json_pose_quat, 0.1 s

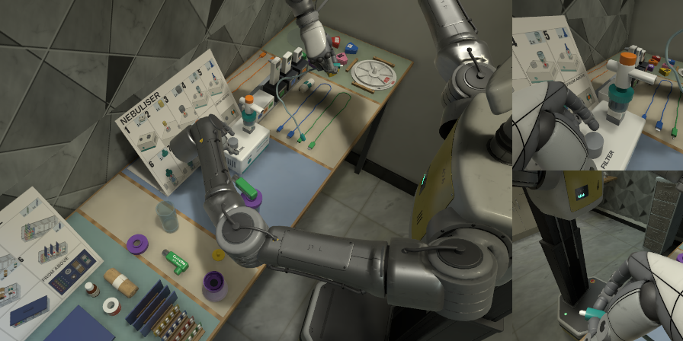R 423 -389 1164, -51 -28 -81, -29 95 -14, 1, tips 18 38 122, 19 62 124, 7 49 68, -11 47 60. L 659 -159 972, -51 -35 -78, -56 83 0, 38, tips 13 -14 134, 16 -89 135, 7 -47 80, -11 -44 72. Base. Camera 331 572 1915, 19 -56 -81, -94 -35 2
{"right": {"position": [0.423, -0.389, 1.164], "rotation": [0.285, 0.122, -0.944, 0.110], "gripper": 0.001, "thumb": [0.018, 0.038, 0.122], "index": [0.019, 0.062, 0.124], "middle": [0.007, 0.049, 0.068], "ring": [-0.011, 0.047, 0.060]}, "left": {"position": [0.659, -0.159, 0.972], "rotation": [0.314, 0.278, -0.903, 0.099], "gripper": 0.038, "thumb": [0.013, -0.014, 0.134], "index": [0.016, -0.089, 0.135], "middle": [0.007, -0.047, 0.080], "ring": [-0.011, -0.044, 0.072]}, "base": [0.000, 0.000, 0.000]}

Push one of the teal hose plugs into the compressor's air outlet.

{"right": {"position": [0.431, -0.376, 1.164], "rotation": [0.278, 0.193, -0.930, 0.140], "gripper": 0.000, "thumb": [0.019, 0.052, 0.117], "index": [0.022, 0.049, 0.117], "middle": [0.007, 0.048, 0.068], "ring": [-0.011, 0.046, 0.061]}, "left": {"position": [0.659, -0.159, 0.973], "thumb": [0.013, -0.013, 0.134], "middle": [0.007, -0.047, 0.081]}}
